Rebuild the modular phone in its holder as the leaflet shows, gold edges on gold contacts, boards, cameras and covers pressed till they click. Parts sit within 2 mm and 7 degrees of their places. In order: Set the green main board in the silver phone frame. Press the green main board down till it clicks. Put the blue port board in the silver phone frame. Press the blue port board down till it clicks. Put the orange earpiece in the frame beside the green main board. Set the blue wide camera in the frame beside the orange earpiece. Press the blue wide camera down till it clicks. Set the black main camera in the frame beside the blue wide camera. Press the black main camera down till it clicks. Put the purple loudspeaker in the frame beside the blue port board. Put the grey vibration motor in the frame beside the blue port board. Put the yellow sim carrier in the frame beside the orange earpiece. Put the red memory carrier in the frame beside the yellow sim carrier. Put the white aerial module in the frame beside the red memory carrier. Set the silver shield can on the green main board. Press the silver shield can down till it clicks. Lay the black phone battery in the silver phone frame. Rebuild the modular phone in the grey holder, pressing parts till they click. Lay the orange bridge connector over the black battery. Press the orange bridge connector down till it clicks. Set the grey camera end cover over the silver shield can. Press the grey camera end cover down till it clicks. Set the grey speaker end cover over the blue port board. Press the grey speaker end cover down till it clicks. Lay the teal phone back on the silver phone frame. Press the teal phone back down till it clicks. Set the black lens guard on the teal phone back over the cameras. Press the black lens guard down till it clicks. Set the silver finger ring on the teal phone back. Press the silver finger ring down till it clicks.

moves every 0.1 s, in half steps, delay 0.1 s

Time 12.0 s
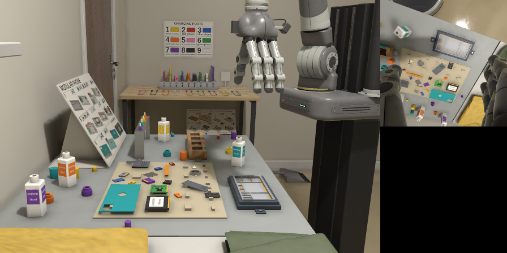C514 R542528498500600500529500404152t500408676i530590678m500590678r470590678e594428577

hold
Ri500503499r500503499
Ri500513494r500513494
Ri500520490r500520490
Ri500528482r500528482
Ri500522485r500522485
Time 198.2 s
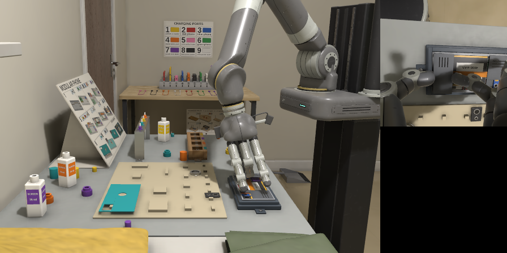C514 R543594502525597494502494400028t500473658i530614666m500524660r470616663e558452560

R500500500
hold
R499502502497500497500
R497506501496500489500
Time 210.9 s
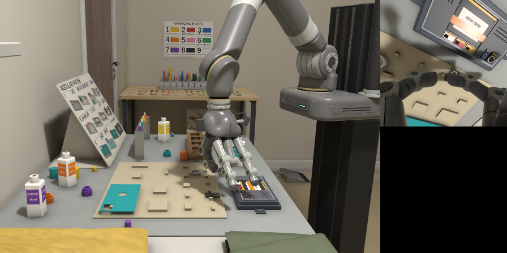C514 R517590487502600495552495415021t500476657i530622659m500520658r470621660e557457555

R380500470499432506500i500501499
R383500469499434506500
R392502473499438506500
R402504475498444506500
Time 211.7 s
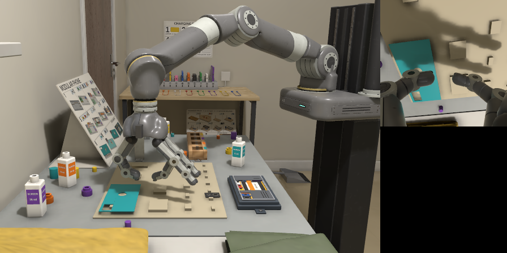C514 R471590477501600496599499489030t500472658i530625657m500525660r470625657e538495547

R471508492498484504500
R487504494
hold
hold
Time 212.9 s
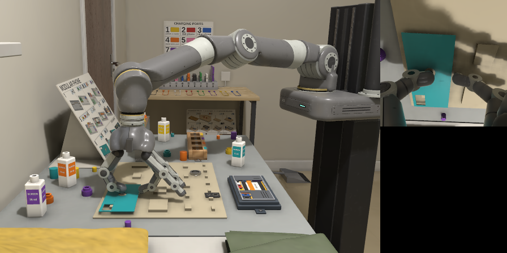C514 R465598475499600495600501503030t500472658i530625657m500525660r470625657e537509543

hold
hold
hold
Rt500506500m500495500
hold
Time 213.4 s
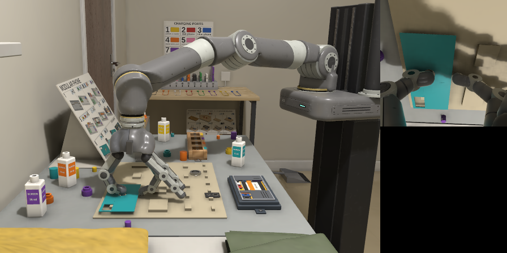C514 R465599475499600495600501503030t500472658i530625657m500525660r470625657e537510543

hold
Rt500500499m500499500
Rt500500499i500498502m500497499r500498502
Ri500494505r500493506
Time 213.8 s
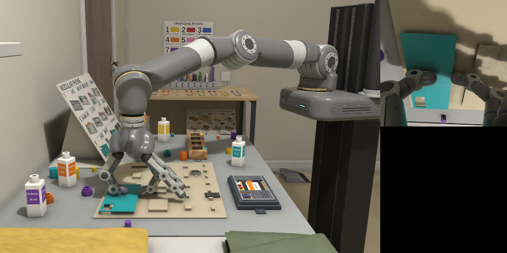C514 R465599475499600495600501503023t500476658i530625657m500522660r470625657e537510543

Rt500501499i500493506m500496498
Rt500502499i500494505r500494505
R500498500i500494505m500497499r500494504
R500496500i500495504r500495504
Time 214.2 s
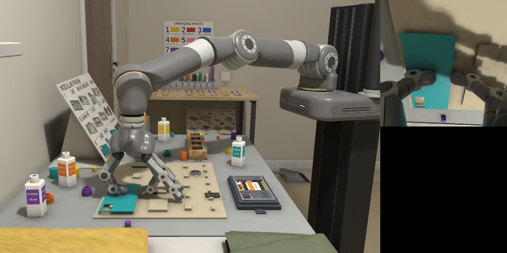C514 R465599475499600495600501503023t500475658i530618662m500521660r470618662e537510543

R500490500i500497502r500495503
R500484500r500496503
R499476502
R501472503i500497501
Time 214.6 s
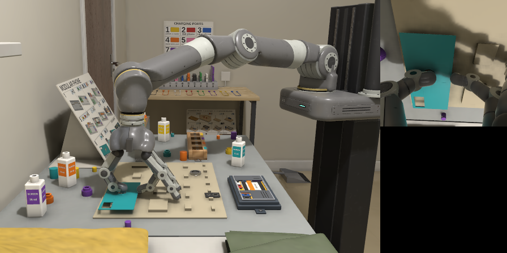C514 R465597475499600495600501503023t500475658i530614666m500521660r470612667e537509543

R500474500
hold
hold
hold
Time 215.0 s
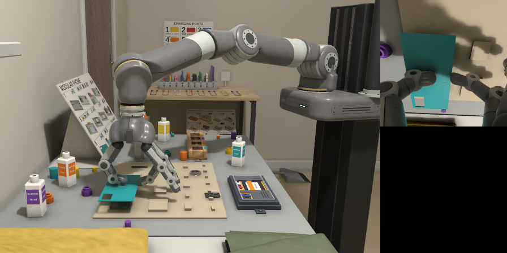C514 R465593475499600495600501503023t500475658i530611667m500521660r470611668e537506544

hold
R522494505
R544490508
R562486514
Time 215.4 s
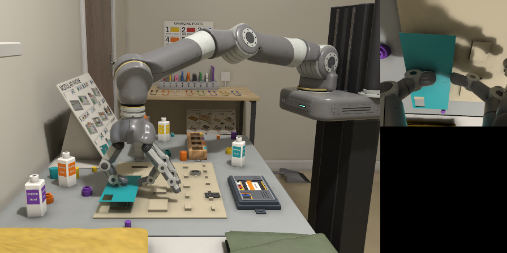C514 R468593475499600495600501503023t500475658i530611667m500521660r470611668e537497547

R572494514
R579496515
R593496517
R607496520
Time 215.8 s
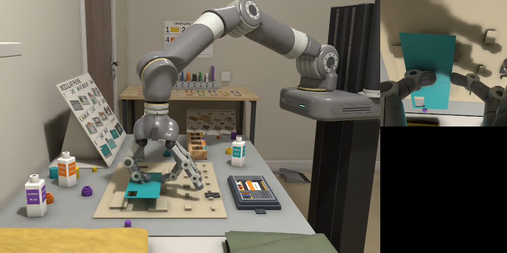C514 R481591478498600495600502502023t500475658i530611667m500521660r470611668e540483552

R619498523
R625500524
R627500525
R627502525
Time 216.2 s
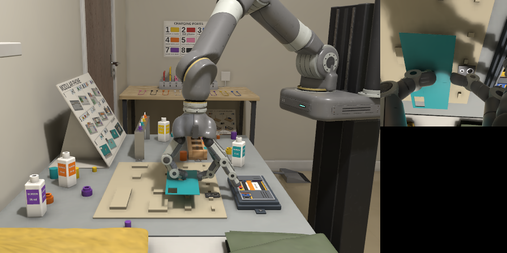C514 R507591482498600495600502502023t500475658i530611667m500521660r470611668e548466556

R625502524
R621502522
R609504519
R593506517
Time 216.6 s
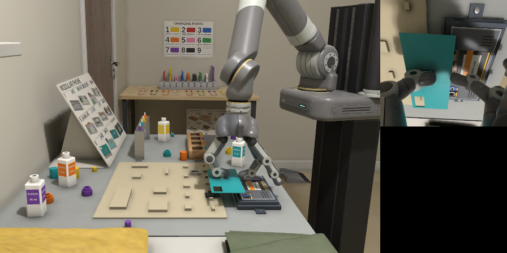C514 R534592487498600495600502502023t500475658i530611667m500521660r470611668e558454557

R564512513
R538516508
R518514504
hold
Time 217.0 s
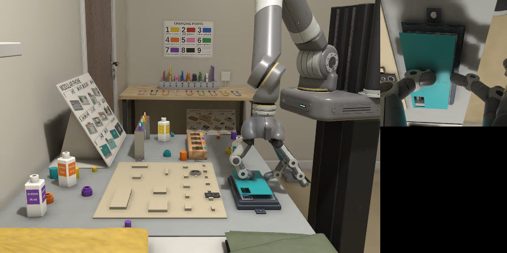C514 R550594489499600495600502503023t500475658i530611667m500521660r470611668e564450555

hold
hold
R499504502
R499508502498500499500
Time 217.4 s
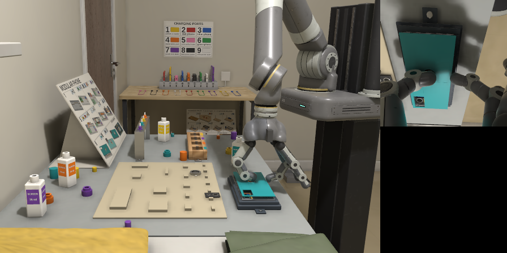C514 R550595489499600495600501503023t500475658i530611667m500521660r470611668e564450555

R499508502
R498506499
hold
hold
